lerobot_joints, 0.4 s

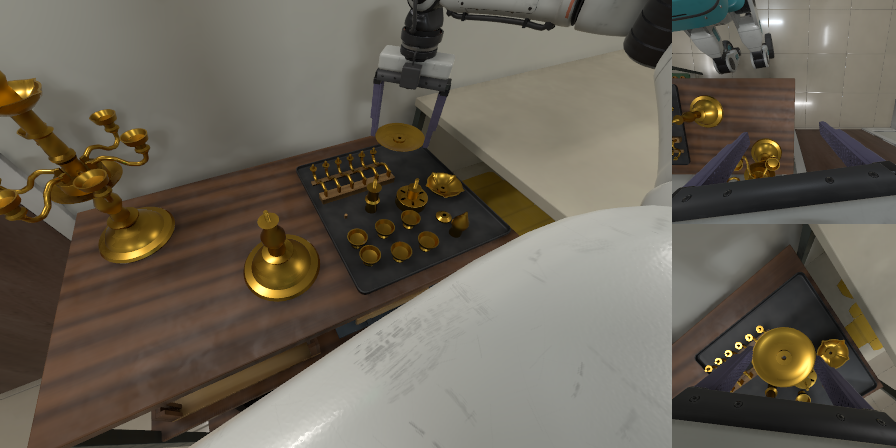R joints 116 58 -122 75 -74 84 66, 513 -449 123, 0 0 -100, -81 -59 0, 110. L joints 143 40 -123 87 -52 98 -142, 450 260 324, 0 0 -100, 0 100 0, 128. Torso joints 273. Base. Head -32 52. Camera 134 -40 476, 53 -33 -78, -53 -85 0
{"right_j1.pos": 115.8, "right_j2.pos": 57.8, "right_j3.pos": -122.1, "right_j4.pos": 74.7, "right_j5.pos": -74.4, "right_j6.pos": 84.2, "right_j7.pos": 66.2, "right_grip.pos": 86, "left_j1.pos": 143.3, "left_j2.pos": 40.3, "left_j3.pos": -123.2, "left_j4.pos": 87.3, "left_j5.pos": -52.2, "left_j6.pos": 97.8, "left_j7.pos": -142.1, "left_grip.pos": 100, "t1.pos": 273.3, "forward.pos": 0.0, "left.pos": 0.0, "turn_left.pos": 0.0, "pan.pos": -32.0, "tilt.pos": 51.6}

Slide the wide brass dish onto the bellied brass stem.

{"right_j1.pos": 120.4, "right_j2.pos": 55.9, "right_j3.pos": -118.5, "right_j4.pos": 87.6, "right_j5.pos": -73.2, "right_j6.pos": 88.3, "right_j7.pos": 75.1, "right_grip.pos": 78, "left_j1.pos": 143.3, "left_j2.pos": 40.3, "left_j3.pos": -123.2, "left_j4.pos": 87.3, "left_j5.pos": -52.3, "left_j6.pos": 97.7, "left_j7.pos": -142.1, "left_grip.pos": 100, "t1.pos": 273.3, "forward.pos": 0.0, "left.pos": 0.0, "turn_left.pos": 0.0, "pan.pos": -31.9, "tilt.pos": 51.6}
